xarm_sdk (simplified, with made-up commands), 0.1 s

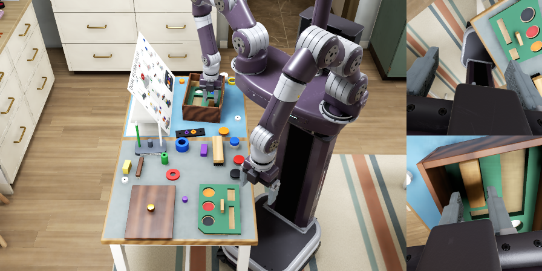R 24 -408 907, 0 0 -100, 57 -82 0, 35. L 436 150 1117, 0 0 -100, 0 -100 0, 94. Base. Camera 1167 599 2190, -52 -48 -70, -67 74 0
right.set_servo_cartesian([23.7, -407.9, 907.4, 180.0, 0.2, 34.7])
right.set_gripper_position(319)
left.set_servo_cartesian([435.7, 150.1, 1116.9, -179.9, 0.0, 0.0])
left.set_gripper_position(850)
base.move(0.0, 0.0, 0.0)

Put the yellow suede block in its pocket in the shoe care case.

right.set_servo_cartesian([59.4, -397.8, 941.4, 180.1, 0.0, 34.8])
left.set_servo_cartesian([435.5, 150.4, 1116.9, -180.0, 0.0, 0.0])
base.move(-0.2, 0.0, 0.0)
